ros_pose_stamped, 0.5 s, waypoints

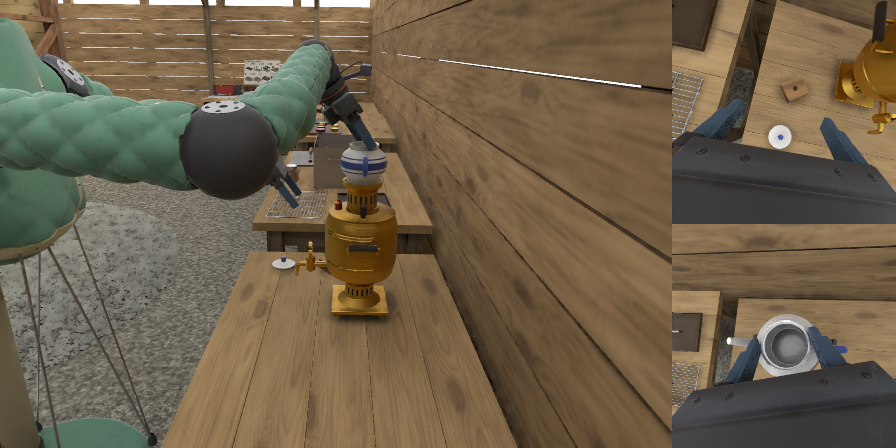R 830 14 428, 57 6 -82, 12 -99 1, 67. L 680 282 214, 57 -7 -82, -13 -99 0, 108. Base. Camera 626 -1047 628, 12 93 -35, 99 -13 1
right_pose: {position: {x: 0.8302, y: 0.0141, z: 0.4284}, orientation: {x: -0.952, y: -0.060, z: -0.299, w: 0.015}}
right_gripper: {position: 0.0674}
left_pose: {position: {x: 0.6801, y: 0.2824, z: 0.2136}, orientation: {x: 0.951, y: -0.061, z: 0.302, w: 0.020}}
left_gripper: {position: 0.1085}
base: {forward: 0.0000, left: 0.0000, turn_left: 0.000}

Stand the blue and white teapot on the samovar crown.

right_pose: {position: {x: 0.8298, y: 0.0143, z: 0.4216}, orientation: {x: -0.952, y: -0.060, z: -0.299, w: 0.016}}
right_gripper: {position: 0.0574}
left_pose: {position: {x: 0.6802, y: 0.2825, z: 0.2135}, orientation: {x: 0.951, y: -0.062, z: 0.302, w: 0.019}}
